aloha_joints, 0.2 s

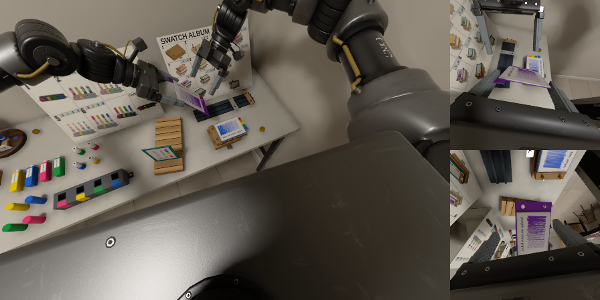R joints 94 24 -92 74 -67 37 38, 575 -81 1034, -23 60 -77, -94 -35 0, 110. L joints 88 32 -86 102 -45 15 75, 536 15 1054, 0 -76 -65, -100 0 0, 99. Torso joints 755. Base. Head -18 65. Camera 108 -19 1429, 41 -13 -90, -30 -95 0
[1.538, 0.556, -1.509, 1.773, -0.792, 0.257, 1.316, 0.90, 1.637, 0.415, -1.612, 1.297, -1.169, 0.647, 0.670, 1.00, 0.755, 0.000, 0.000, 0.000, -0.310, 1.129]

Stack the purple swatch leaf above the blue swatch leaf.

[1.419, 0.603, -1.465, 1.892, -0.648, -0.013, 1.438, 0.85, 1.627, 0.430, -1.590, 1.308, -1.155, 0.633, 0.699, 1.00, 0.755, 0.000, 0.000, 0.000, -0.310, 1.129]
